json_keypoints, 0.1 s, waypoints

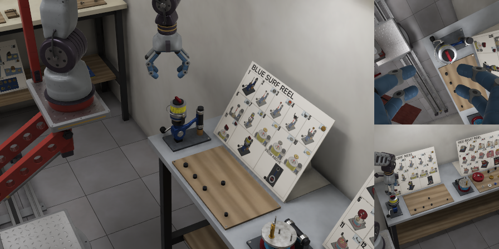R 517 -225 283, 0 0 -100, 92 -40 0, 60, tips 18 -38 139, 18 38 138, -18 38 139, -18 -38 138. Base. Camera -119 -1538 1105, 39 72 -58, 88 -47 1
{"arm": {"points": [516.7, -224.9, 402.9, 480.4, -208.5, 282.9, 553.7, -240.8, 283.0], "thumb": [18.2, -38.1, 138.7], "index": [18.4, 38.1, 138.4], "middle": [-18.4, 38.1, 138.6], "ring": [-18.4, -38.3, 138.5]}, "base": [0.0, 0.0, 0.000]}

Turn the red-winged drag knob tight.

{"done": true}
